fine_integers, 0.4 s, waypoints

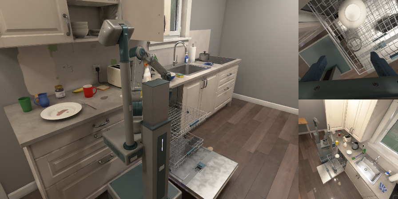R 174 -408 883, 4 0 -100, -42 -91 -2, 91. Base. Camera -805 620 1508, 69 -60 -40, -66 -75 -1
17399,-40802,88264,-30555,6805,-633,9065,0,0,0

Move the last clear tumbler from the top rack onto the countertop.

12913,-41345,72056,-29403,11069,134,9065,-1,0,2
